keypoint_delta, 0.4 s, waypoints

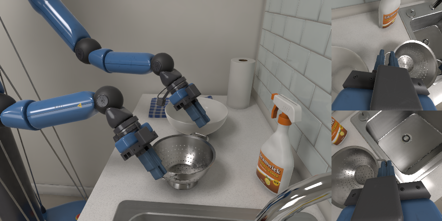R -25 395 453, 56 72 -40, -58 0 -81, 5. L 111 356 643, 56 72 -40, -58 0 -81, 16. Camera 504, -1 44 90, 100 2 0

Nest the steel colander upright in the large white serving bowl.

R500500500497501496503501504 L500539501500501500500501500
